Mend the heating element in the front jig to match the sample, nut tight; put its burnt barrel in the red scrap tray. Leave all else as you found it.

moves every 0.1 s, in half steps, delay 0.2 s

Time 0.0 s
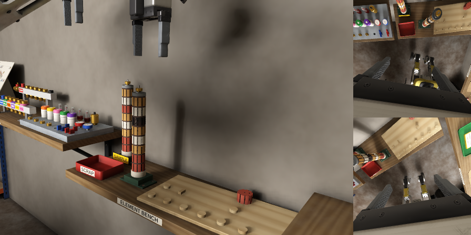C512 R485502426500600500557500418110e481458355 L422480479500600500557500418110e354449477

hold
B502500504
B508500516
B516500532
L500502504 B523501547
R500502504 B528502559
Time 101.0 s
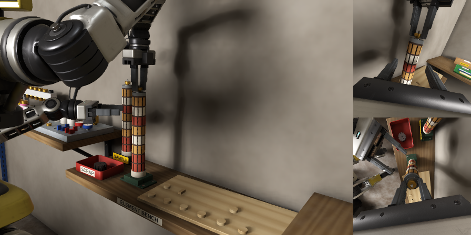C512 R471530490499600500535500594030e495456424 L457547488600499507507498400072e341570454

R500500500500378500500
R500502500500378500500e520522503
R500502500500378500500
R500500500500378500500
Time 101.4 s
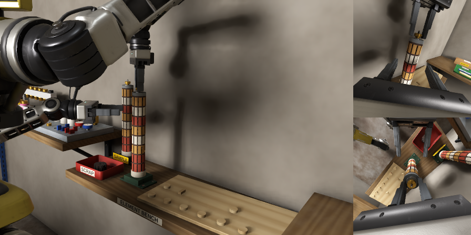C512 R471531490500600500448500586030e500462425 L457547488600499507507498400072e341570454

R500500500500378500500
R500500500500378500500
R500500500500378500500e512518501
R500500500500378500500
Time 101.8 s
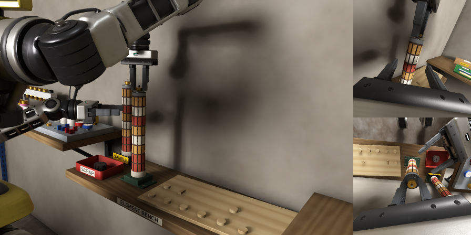C512 R471531490500600500400500502030e504467426 L457547488600499507507498400072e341570454

R498500500500378500500
R500500500500378500500
R500500500500378500500
R500500500500378500500e506516504
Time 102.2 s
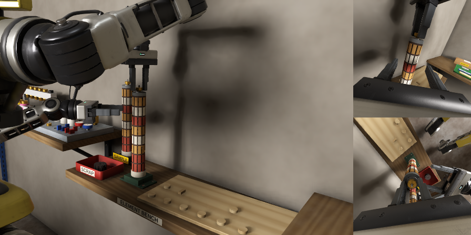C512 R471530490500600500428500431030e506472427 L457547488600499507507498400072e341570454

R500500500500378500500
R500500500500378500500
R500502500500378500500
R500502500500378500500e504514504
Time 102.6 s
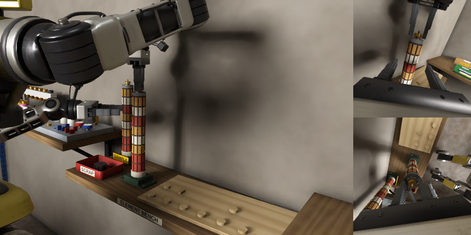C512 R471530490500600500520500402030e508476427 L457547488600499507507498400072e341570454

R500500500500378500500
R500500500500384500500
R500500500500416500500
R500500500500450500470
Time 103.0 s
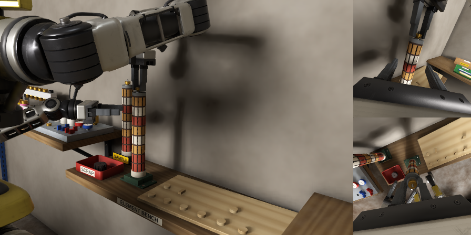C512 R471531490500600500583501444030e509479428 L457547488600499507507498400072e341570453

R500500500500478500500
hold
hold
R500500500500508500500
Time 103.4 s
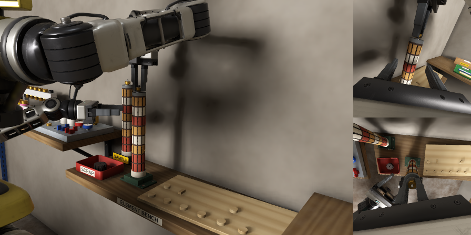C512 R471531490500600500593501464019e509480428 L457547488600499507507498400072e341570454

R500500500500550500500
R500500500500596500500e494482498
R498500500500618500500
R500500500500622500500
